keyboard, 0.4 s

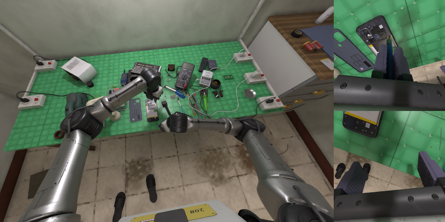R 3 607 199, -26 90 34, 79 0 61, 94. L -73 577 340, 1 100 0, 89 0 -46, 13. Camera 667, 0 92 40, 100 0 0

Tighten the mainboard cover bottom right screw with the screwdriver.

L> e50 x3
